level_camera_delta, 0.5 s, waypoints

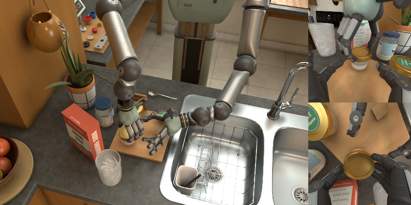R -101 984 737, -1 100 -2, 69 0 -73, 66, tips 0 -43 145, 23 34 146, 0 40 147, -23 33 146. L -35 989 748, -97 16 -16, -16 -1 99, 74, tips 0 47 145, 23 -99 132, 0 -45 147, -23 -100 131. Base. Camera 1062, 0 74 67, 100 0 0

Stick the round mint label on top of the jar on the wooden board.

R500504500501500500485t500527495i500489498m500480497r500490498 L517496502494506497489t500494500i500496497m500507500r500498498 B500500500
